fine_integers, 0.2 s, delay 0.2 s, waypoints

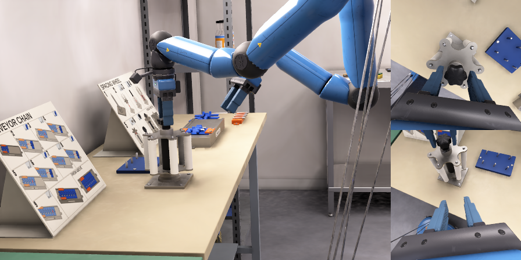R 437 -199 208, 54 33 -78, 53 -85 0, 36. L 607 -81 193, 0 0 -100, 43 -90 0, 54. Base. Camera 145 1692 517, 20 -96 -19, -98 -20 -5
43656,-19877,20815,-26924,-7721,-9553,3610,60732,-8077,19329,-30621,-6968,-49,5353,0,0,0

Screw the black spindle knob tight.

43640,-19859,20828,-26930,-7731,-9553,3610,60783,-8025,19335,-24567,-19532,-19,5353,7,9,9
